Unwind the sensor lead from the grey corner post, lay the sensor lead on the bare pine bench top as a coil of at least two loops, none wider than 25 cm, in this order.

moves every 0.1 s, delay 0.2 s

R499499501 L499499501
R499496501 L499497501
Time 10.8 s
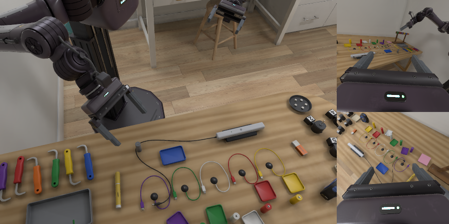C555 R480638331558573465449500414110e370602379 L557644454458507409410483540110e525636567

R499490502e502491498 L499490501e501491499
R500482502e502483498 L499481502e501482499
R499475501e502478498 L499476502e501478499
R499475501e502478498 L499476501e501479499
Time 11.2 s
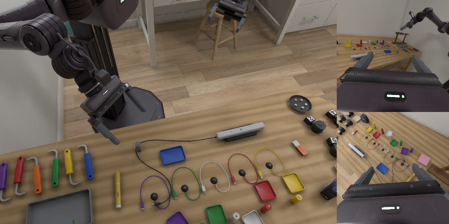C555 R480635331558573465449500414110e370601379 L558640454458507409410483540110e525634567

R499479501e502480498 L499479501e501481498
R500481501e502481498 L499481501e501481498
R500485501e501481499 L499485501e501481498
R499492501e500487500 Le501487498
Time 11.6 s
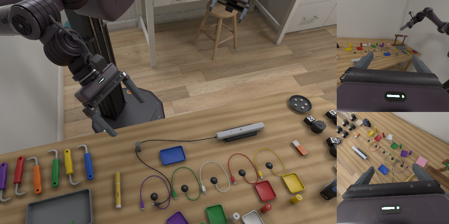C555 R480625331558573465449500414110e370591378 L557631454458507409410483540110e525625567

hold
R499499502
hold
hold
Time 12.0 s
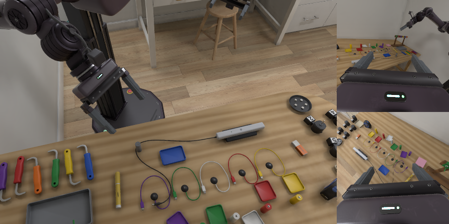C555 R480623331558573465449500414110e370586379 L557628454458507409410483540110e525620567

hold
B503501495
B508503485
B514505474
B520507464
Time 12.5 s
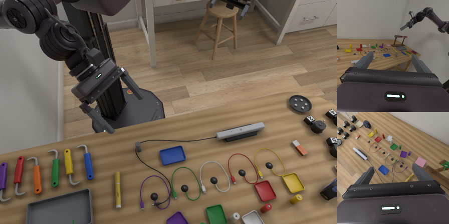C555 R478622331558573464448500415110e370586379 L558628453457507410410483541110e526620567

B525508454
B530509445
B534510438
B537511432
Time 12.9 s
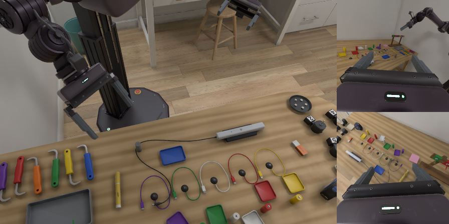C555 R470623325553573458438500422110e368586385 L563628437446507416416483552110e543620555

B539512428
B541512425
B542512424
B542512424
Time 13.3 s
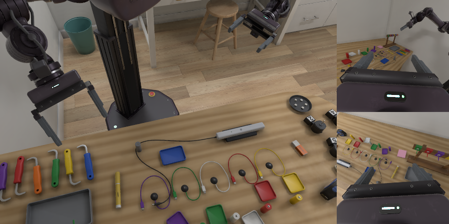C555 R452623319543573447422500437110e365586399 L567628408430507429429483569110e572620529

B540512426
B538511430
B535511435
B532510442
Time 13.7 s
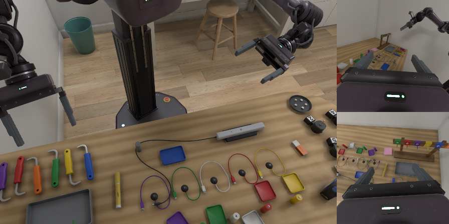C555 R431623316529573439410500457110e366586415 L564628376415507448447483583110e597620492

B527508451
B522507460
B516506469
B511504480
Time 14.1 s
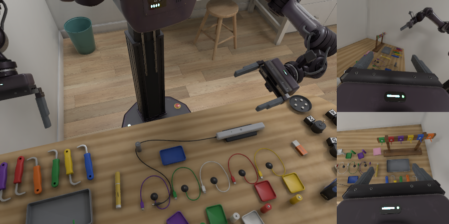C555 R416623317519573435404500473110e369586426 L557628353407507463462483591110e610620461

B505502491
hold
hold
hold
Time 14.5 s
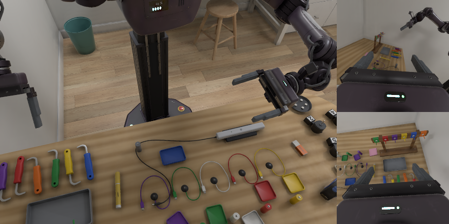C555 R412623318515573434403500478110e371586431 L554628347406507468467483593110e614620449

hold
hold
hold
R501499500500499501500
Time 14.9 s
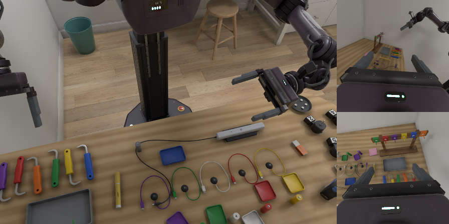C555 R412623318515573434403500478110e370586430 L554628347406507468467483593110e613620449

R501499498500497502500
R503501493501496502500
R505502489501494503500
R506504485501491505500
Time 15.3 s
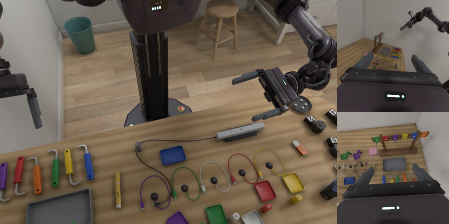C555 R412623317516574434403498475110e370586429 L554628347406507468467483593110e613620449

R508505482502489506500
R512507480502488507500
R515510478502487507500
R518513477503485507500
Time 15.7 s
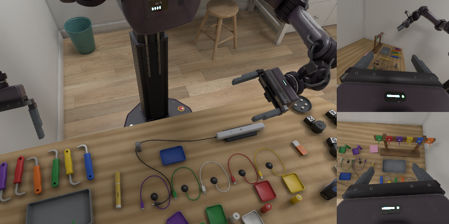C555 R415625309519577439408492461110e370584419 L554628347406507468467483593110e613620449

R522516476503483507500
R527519476503481507500
R531522477503480507500
R534526479503480507500
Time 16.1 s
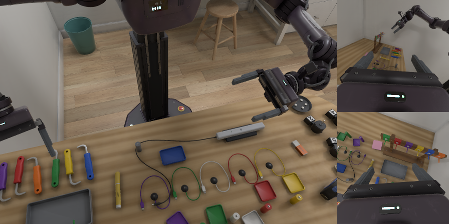C555 R424632298525582449422485439110e373584402 L554628347406507468467483593110e614620449

R538529482504480506500
R542532485504479505500
R544535490504479504500
R544536495504479503500e534519463
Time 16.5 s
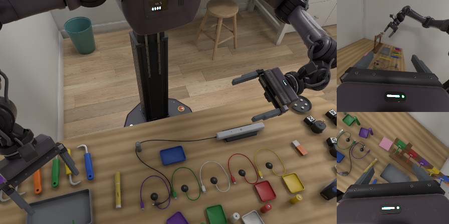C555 R438643289530587461444483419110e382587382 L554628347406507468467483593110e614620449

R545537499504480502500
R545538504504481502500
R544535508503481501500e536519476
R542534511503482500500e536521480
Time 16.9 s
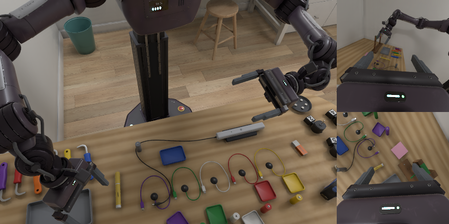C555 R460662286536591480477488403110e396595366 L554628347406507468467483593110e614620449

R538532514503485500500e534519484
R534528515503486499500e532518488
R530525516503488499500
R525521515503490499500
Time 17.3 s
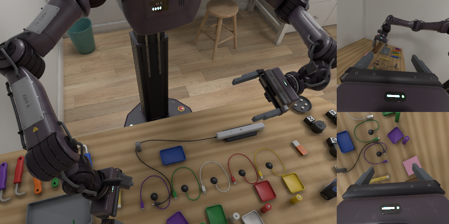C555 R478678291539592495504493400110e411603358 L555628347406507468467483593110e614620449

R520516513502492499500
R515511510501494499500
R509507508501496499500e513508498
R504502504
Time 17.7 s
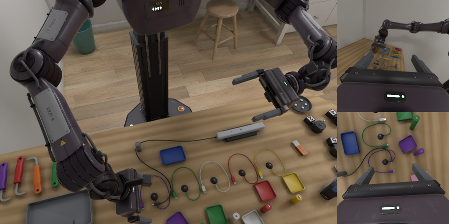C555 R489687296541591505518497402110e421608355 L555628347406507468467483593110e614620449

hold
hold
R499499502
hold
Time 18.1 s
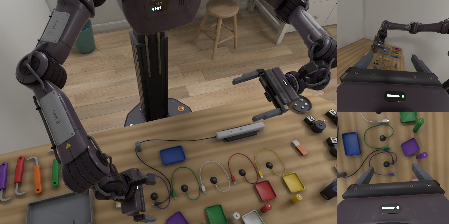C555 R491688297541591506521498402110e423610355 L555628347406507468467483593110e614620449

R500501502500500500460
R502503502499500500460
R504507502499500500460e506499498
R505512502e509499497
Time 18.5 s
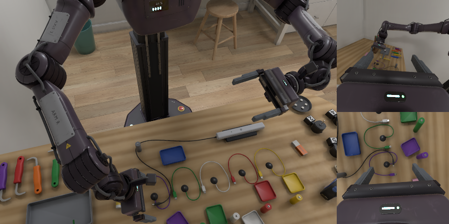C555 R491689298541591506521497402110e423610355 L555628347406507468467483593110e614620449

R506515502
R506516503500500500460
R505515503500500500460
R505514502500500500460
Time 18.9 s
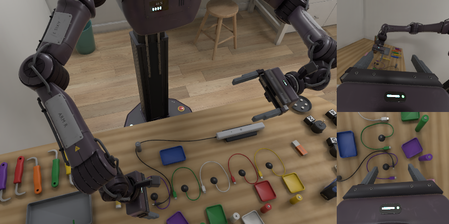C555 R493694298541591506521497402086e425611354 L555628347406507468467483593110e614620449

R505511502500500500465
R503509502
R503507502
R502505502
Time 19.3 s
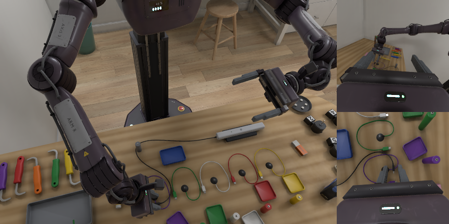C555 R495701298541591506521498402022e429613354 L555628347406507468467483593110e614620449

R501504502
R500503502
R500501502
hold
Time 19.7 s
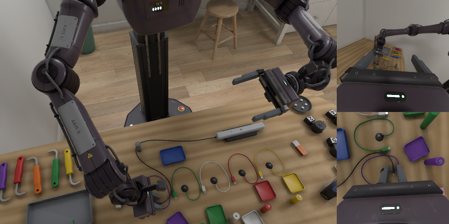C555 R496703298541591506521497402022e431614354 L555628347406507468467483593110e614620449

R500500502500500500478
hold
hold
hold
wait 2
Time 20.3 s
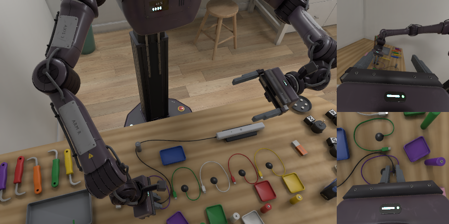C555 R496704299541591506521497402015e431614354 L555628347406507468467483593110e614620449

hold
hold
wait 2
R499498502
R499498503
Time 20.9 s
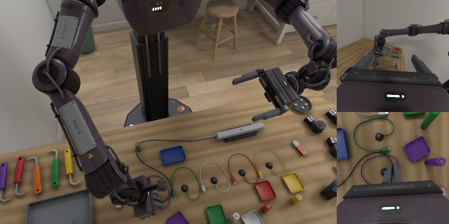C555 R497704299541591506521497402006e431614354 L555628347406507468467483593110e614620449

hold
hold
hold
R497489502496501501500
R493478502492503502500
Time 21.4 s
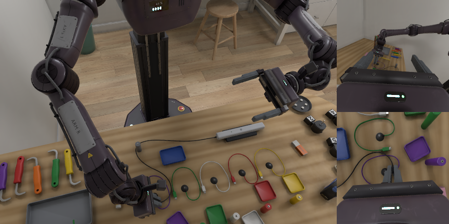C555 R496704299541591506521497402006e430614354 L555628347406507468467483593110e614620449

R486468503489503502500
R480463504487503503500
R473465505487502506500
R467471506489501507500
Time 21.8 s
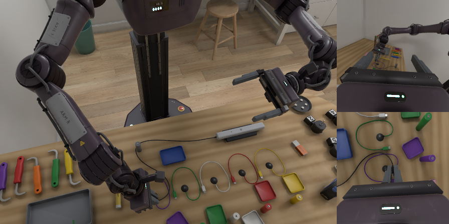C555 R493695299539592495518487402006e418612357 L555628347406507468467483593110e614620449

R463475506490500508500
R461477508491499509500
R461478511493500508500
R461478514495501507500
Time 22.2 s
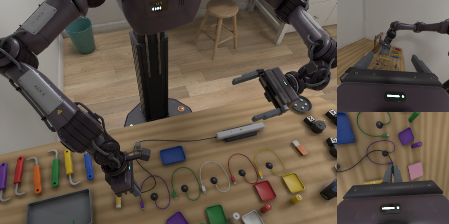C555 R479682301529593477518471406006e402605364 L555628347406507468467483593110e614620449

R464475518497503506500
R468473522500504505500
R474471526502506502500
R481470529505509500500
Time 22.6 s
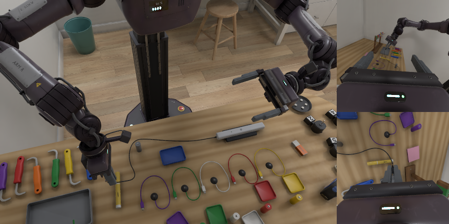C555 R464673306520593469520465408006e390597373 L554628347406507468467483593110e614620449

R488469532507511498500
R494471532508511497500
R498480524506509498500
R501489515505506498500
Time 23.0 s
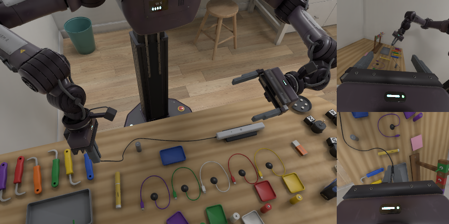C555 R453660317514595471510469405006e383590381 L554628347406507468467483593110e614620449

R502493511504504498500
R502493510503504499500
R502492511503504499500e501496498 Le499500498
R503492512503504499500e500493498
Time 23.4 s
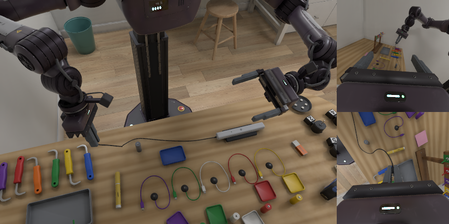C555 R452652327515596478497478403006e381589383 L555628347406507468467483593110e614620449

R502492512503505499500e500491500 Le500497497
R503494512503505499500e501491499 Le501498498
R505493513503506498500e501491499 Le501500498
R505494514504506499500e502491498
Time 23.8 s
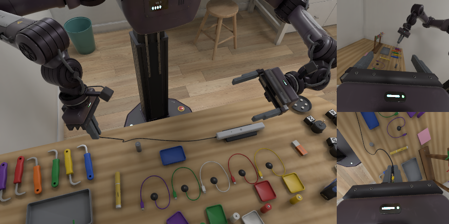C555 R453649331515597481491482402006e381586383 L554628347406507468467483593110e613619449

R505494514504506499500e503490498
R505494513504506499500e502489498
R506494514504507499500e502490497
R512495522506511499500e505489493
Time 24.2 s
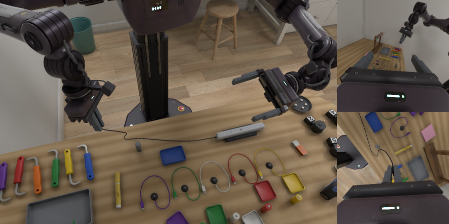C555 R455647337515598485481488403006e381582383 L554628347406507468467483593110e614619449

R519496531508516499500e508486489
R524499535509519499500e511483486
R527502534509520499500
R528506531509520500500
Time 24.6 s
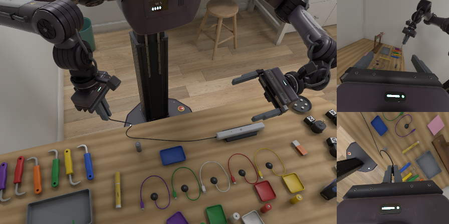C555 R460645346514599491464497407006e383577381 L554628347406507468467483593110e614619449

R529509529508520500500
R530511527506521500500
R530512526505521500500
R531513525505522499500
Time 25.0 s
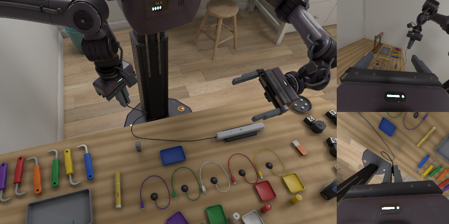C555 R472648360513599500437508423006e392570372 L555628347406507468467483593110e614619449

R531514523504523499500e536491477
R530515521503524499500e538493478
R529515519503525498500e539499481
R524512514502520498500
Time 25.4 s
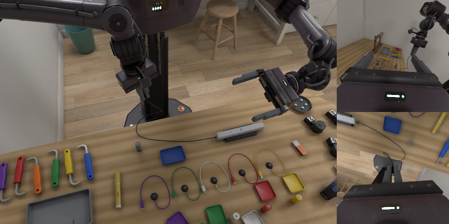C555 R486654371513599503415512449006e407565362 L555628347406507468467483593110e614619449

R515507509501514498500
R507503504500508499500
hold
hold
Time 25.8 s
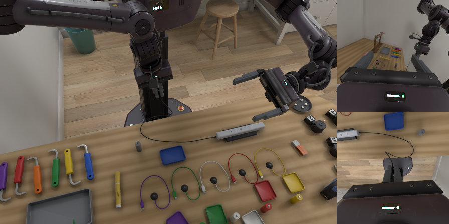C555 R497659377515599502404515477006e420565355 L555628347406507468467483593110e614619449

hold
hold
hold
hold
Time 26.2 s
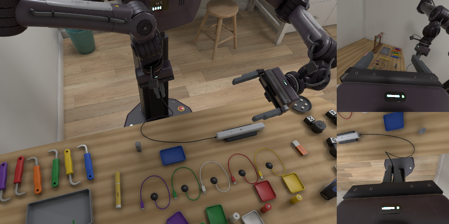C555 R497660377515599501403515479006e421565355 L555628347406507468467483593110e614619449

R499500500
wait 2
R505503504500506499500
R512507506500513498500
R520511508500521496500
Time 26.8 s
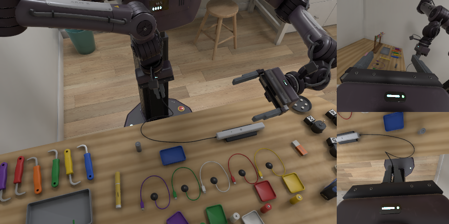C555 R497660377516599501403515480006e421565355 L555628347406507468467483593110e614619449

R526513509500528494500
R527514509500531492500
R527514507500532490500e530514492
R525514504501533489500e528516494
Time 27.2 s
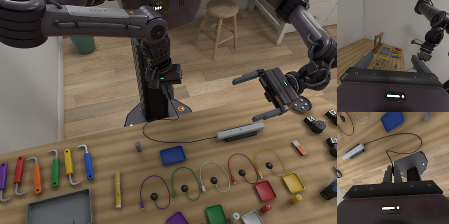C555 R506665380520598496403521509006e432568351 L555628347406507468467483593110e614619449

R523513502502534488500e527517496
R522513500503535487500
R521513499505534486500
R520512498506534485500
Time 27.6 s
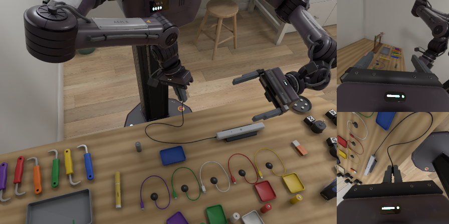C555 R519672382532593483429536560006e445575348 L555628347406507468467483593110e614619449

R518512496507535485500
R516512494510535485500e505523501
R515512494512534486500e501523501
R514512493513534486500e497526502
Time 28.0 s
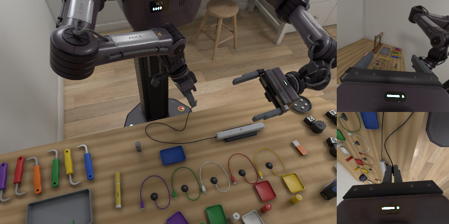C555 R528678380540588473479538590006e452587348 L555628347406507468467483593110e614620449

R513512491515535487500e494526502
R510511490516535488500e493524503
R509510489517535488500e492522504
R509510488518535489500e492521504
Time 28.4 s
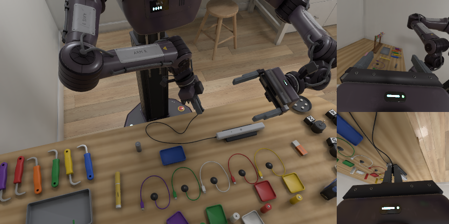C555 R535684376541586469536516592006e452598349 L555628347406507468467483593110e614619449

R508510488518535490500e494520505
R506509487517535491500e493525508
R506508486517536491500e488538514
R504508484517536491500e486548522
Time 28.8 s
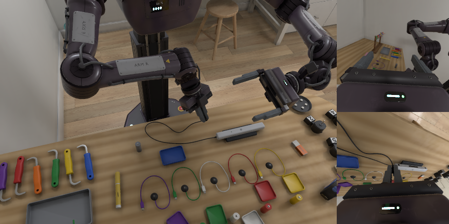C555 R539689370538588471579485560006e450608350 L555628347406507468467483593110e614619449

R503507484515536492500e488550526
R502505484513535492500e492553536
R502504485512533491500e495556547
R500504484511534491500e498552552
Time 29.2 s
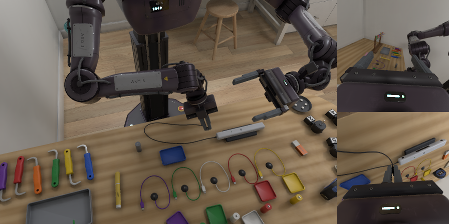C555 R541692363534590473594465503006e444627359 L555628347406507468467483593110e614619449

R499504482510536490500e502541551
R498504482510537490500e502529544
R497504482510537489500e500520536
R496504483509538488500e497514530
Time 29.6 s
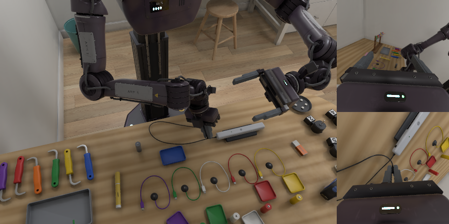C555 R541695355532591473575458448006e443650381 L555628347406507468467483593110e614619449

R495505485509538488500e496511526
R495505487509536488500e497508523
R494506489508534488500e498506521
R493506491507530489500e500505518
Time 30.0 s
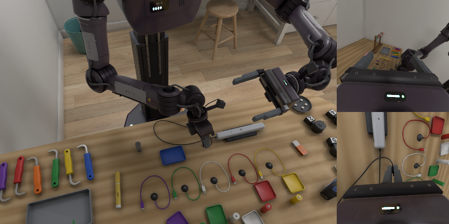C555 R539699348529591470525462411006e443657397 L555628347406507468467483593110e614619449

R494506493506527491500e502504515
R495505495505522493500e505503513
R495505496505518494500
R496503497503514495500
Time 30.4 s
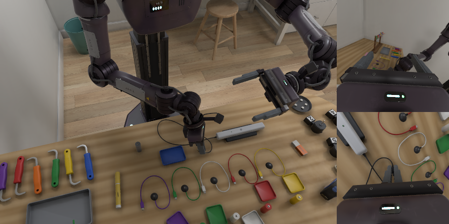C555 R536703344528591468478474406006e442660407 L555628347406507468467483593110e614619449

R497502498502510496500
R498500499501505498500
hold
hold
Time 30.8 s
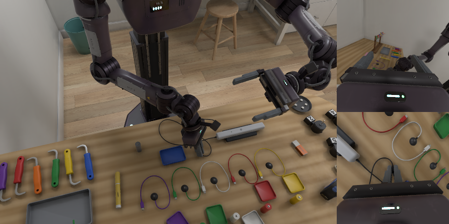C555 R534705343528590467459481411006e443661410 L555628347406507468467483593110e614619449

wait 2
R499500501500500500514
Re505501504
R498495502501503499500
R497490504
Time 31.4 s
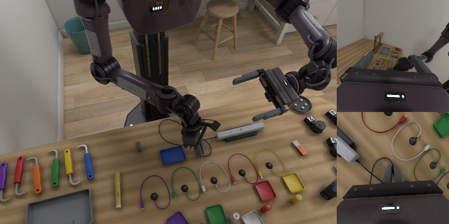C555 R534705343528590467458481411006e443661411 L555628347406507468467483593110e614619449

R494485505498494502500e500501506
R493482506494482506500e499501506
R494485505490468512500e498500502
R496490504487456516500e496499496
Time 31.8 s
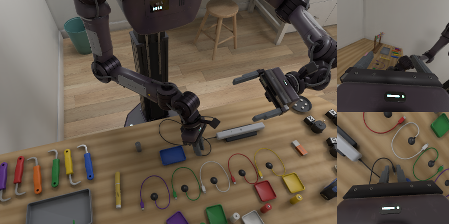C555 R534702344527590467457481412020e443661413 L555628347406507468467483593110e614619449

R497493503485451518500e494498491
R497495501484450518500e495498489
R497496501485450518500e497498489
R498496502485450518500
